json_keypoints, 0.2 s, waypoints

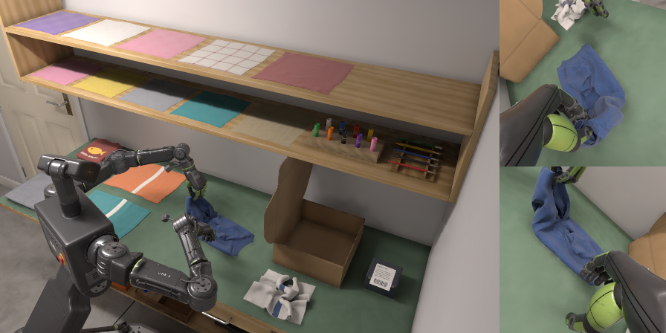R 406 -185 128, -1 -1 -100, 94 34 -2, 59, tips 15 10 124, 21 84 125, 4 84 125, -13 85 121, -27 87 109. L 558 64 141, -4 20 -98, -19 96 20, 2, tips 15 -41 123, 20 -58 126, 4 -56 125, -13 -51 122, -28 -54 109. Base. Camera -274 -1224 1384, 55 60 -58, 74 -67 0
{"right": {"points": [407.1, -183.7, 247.6, 368.3, -198.4, 128.3, 442.8, -171.9, 127.0], "thumb": [14.8, 9.9, 124.0], "index": [21.0, 83.9, 125.4], "middle": [3.8, 84.3, 125.3], "ring": [-12.9, 84.8, 121.2], "little": [-27.1, 86.8, 109.4]}, "left": {"points": [562.9, 40.4, 258.5, 555.5, 74.7, 143.3, 559.6, 53.7, 138.8], "thumb": [15.3, -40.6, 123.5], "index": [20.4, -58.4, 125.6], "middle": [3.6, -56.5, 124.7], "ring": [-12.7, -51.5, 121.8], "little": [-27.9, -53.8, 108.9]}, "base": [0.0, 0.0, 0.000]}

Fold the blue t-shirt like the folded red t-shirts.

{"right": {"points": [407.3, -183.6, 247.6, 368.1, -198.0, 128.3, 442.8, -172.0, 126.9], "thumb": [14.8, 9.7, 124.0], "index": [21.0, 84.1, 125.4], "middle": [3.8, 84.0, 125.4], "ring": [-12.8, 84.2, 121.3], "little": [-27.0, 86.8, 109.4]}, "left": {"points": [566.0, 62.3, 254.0, 558.5, 95.4, 138.4, 562.2, 76.2, 134.4], "thumb": [16.4, -54.8, 117.3], "index": [20.0, -47.6, 121.7], "middle": [4.0, -52.3, 122.8], "ring": [-12.7, -51.4, 121.8], "little": [-27.8, -54.7, 109.0]}, "base": [0.0, 0.5, 0.000]}
